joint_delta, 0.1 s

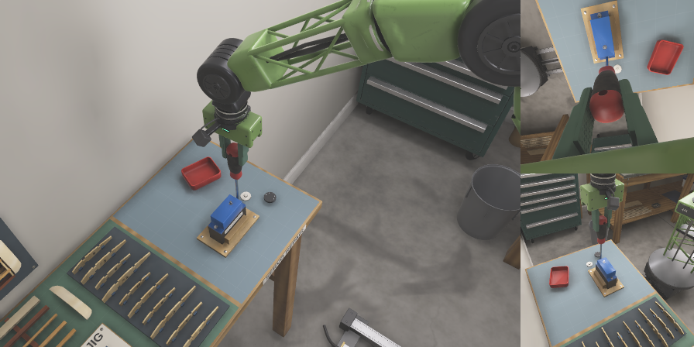R joints 4 36 89 0 55 -85, 905 -54 1086, 0 0 -100, 99 -15 0, 31. Torso joints 641. Base. Camera 599 541 1886, 24 -57 -79, -93 -37 -1

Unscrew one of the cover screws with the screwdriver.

R500502499500501294469 B500500500
